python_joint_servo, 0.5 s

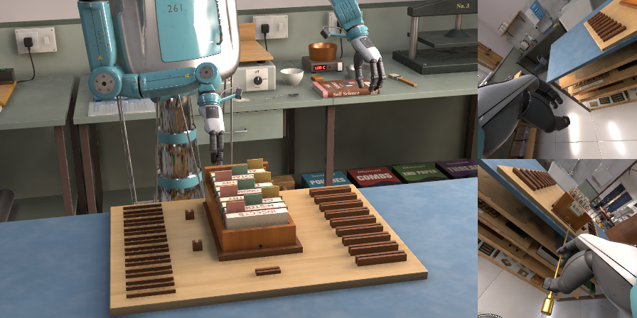R joints 5 4 -53 99 -32 -93 82, 327 -57 41, 0 -1 -100, 86 -52 0, 49, tips 14 21 124, 21 99 126, 5 70 125. L joints 12 75 -32 112 44 -47 43, 423 401 181, 0 0 -100, -100 0 0, 29, tips 15 -25 124, 21 -69 125, 4 -69 125. Torso joints 481. Base. Camera 1792 -977 690, -77 52 -36, 57 82 -3
right.servo_j([0.080, 0.071, -0.930, 1.722, -0.564, -1.622, 1.424])
right.gripper.move(0.049)
right.move_thumb(0.014, 0.021, 0.124)
right.move_index(0.021, 0.099, 0.126)
right.move_middle(0.005, 0.070, 0.125)
left.servo_j([0.217, 1.316, -0.552, 1.962, 0.761, -0.817, 0.743])
left.gripper.move(0.029)
left.move_thumb(0.015, -0.025, 0.124)
left.move_index(0.021, -0.069, 0.125)
left.move_middle(0.004, -0.069, 0.125)
torso.move(0.481)
base.move(0.000, 0.000, 0.000)

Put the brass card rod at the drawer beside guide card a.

right.servo_j([0.098, 0.057, -0.924, 1.689, -0.554, -1.597, 1.421])
right.gripper.move(0.047)
right.move_thumb(0.011, 0.022, 0.123)
right.move_index(0.016, 0.102, 0.125)
right.move_middle(0.007, 0.070, 0.125)
left.servo_j([0.218, 1.315, -0.552, 1.961, 0.762, -0.816, 0.742])
left.move_middle(0.004, -0.068, 0.125)
